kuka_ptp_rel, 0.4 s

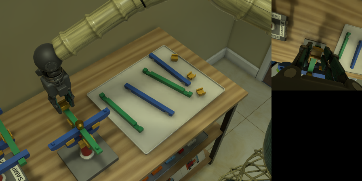R joints 115 -3 41 62 -40 -65 74, 897 114 258, 0 0 -100, -53 -85 0, 39. Torso joints 704. Base. Camera 420 650 1147, 22 -59 -78, -94 -34 0

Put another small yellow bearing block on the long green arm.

PTP_REL {A1 2.95, A2 1.46, A3 0.48, A4 2.41, A5 0.65, A6 -1.01, A7 -2.14}
GRIP(44.3)
